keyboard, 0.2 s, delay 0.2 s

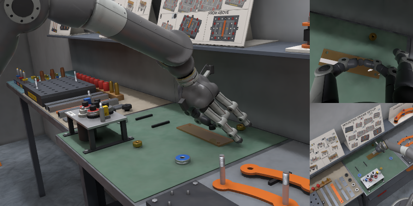R 143 351 958, 39 87 31, 68 -3 -74, 12, tips 0 -20 158, 30 97 175, 0 15 161, -30 101 173. Base. Camera 388, -2 27 96, 100 9 0

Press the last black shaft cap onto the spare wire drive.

> a43 r12 s8 x12 ring 0 -1 0
